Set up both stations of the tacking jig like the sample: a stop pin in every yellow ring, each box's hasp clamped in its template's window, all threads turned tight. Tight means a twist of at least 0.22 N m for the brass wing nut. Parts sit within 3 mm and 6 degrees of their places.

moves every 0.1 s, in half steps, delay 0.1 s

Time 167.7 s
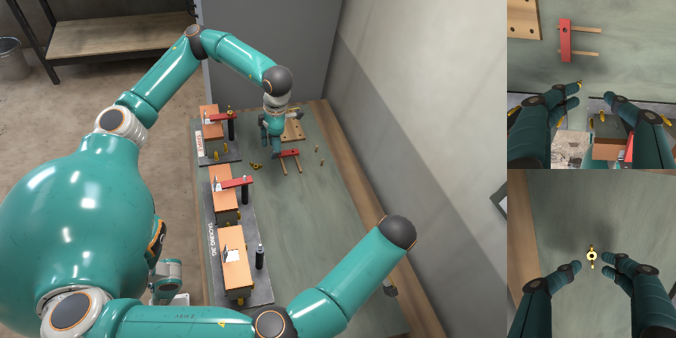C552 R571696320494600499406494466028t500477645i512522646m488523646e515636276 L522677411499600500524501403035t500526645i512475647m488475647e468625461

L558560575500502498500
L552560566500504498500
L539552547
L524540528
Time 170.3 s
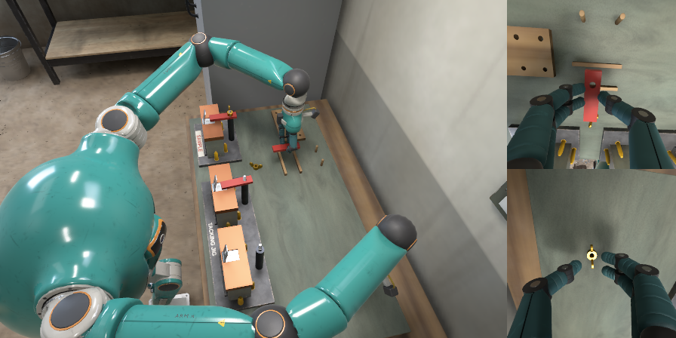C552 R571696320494600499406494466028t500477645i512522646m488523646e515636276 L534687422500600500521500402016t500517645i512484646m488484646e470631462

L472442402e524468468
L471450400500498500500e531468459
L469456397500498502500e534470453
L469460395500498502500
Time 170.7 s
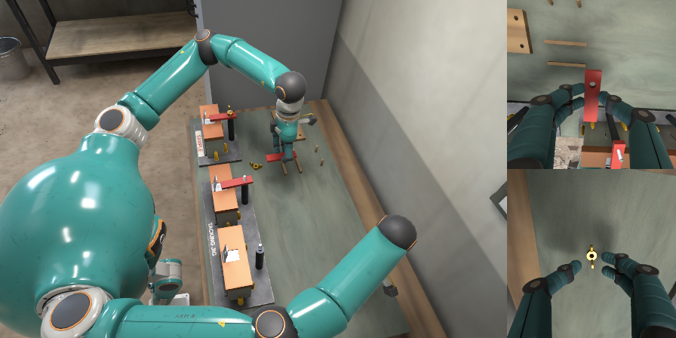C552 R571696320494600499406494466028t500477645i512522646m488523646e515636276 L528674400500600501523501403016t500517645i512484646m488484646e475625455

L470464393500498502500
L470466391500498500500
L470470391500496500500
L468474391e531472428
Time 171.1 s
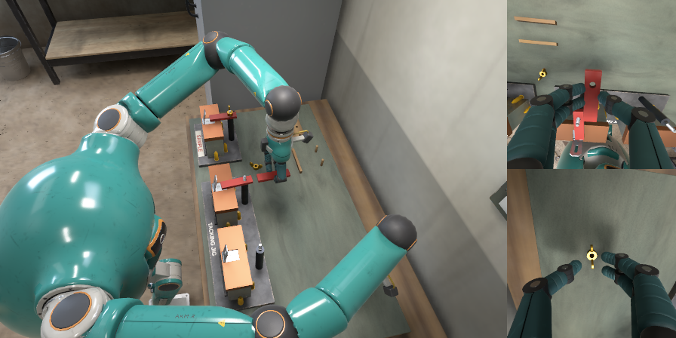C552 R571696320494600499406494466028t500477645i512522646m488523646e515636276 L521666373500600501525501403016t500517645i512484646m488484646e485618438

L468478389498498502500e528472422
L468482389e527476413
L468490389500498500500e523480411
L468496389500496500500e520486408
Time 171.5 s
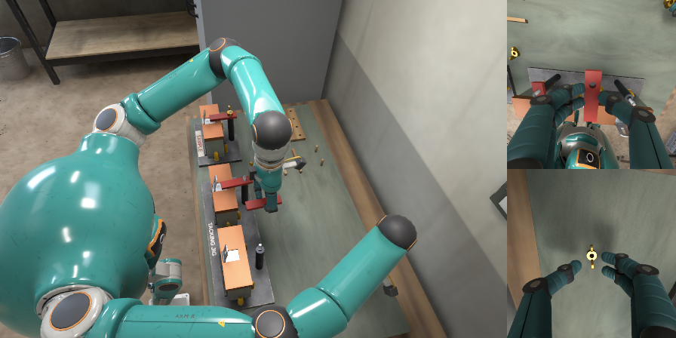C552 R571696320494600499406494466028t500477645i512522646m488523646e515636276 L514662349500600501527501404016t500517645i512484646m488484646e491612420

L471510398e516496416
L476522415e512502429
L485528447e508504455
L492528474
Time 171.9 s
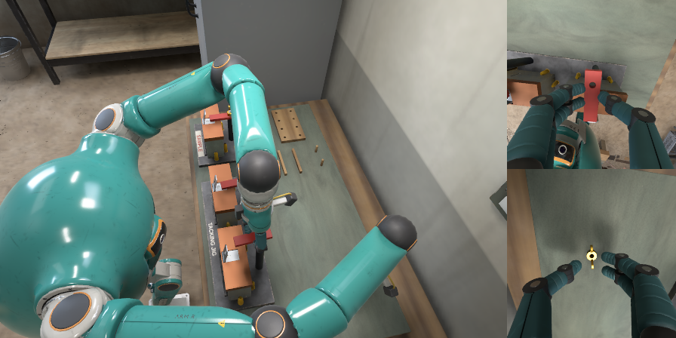C552 R571696320494600499406494466028t500477645i512522646m488523646e515636276 L509666332500600501528501404016t500517645i512484646m488484646e493612406

L499518494
L500504500498498500500
hold
hold
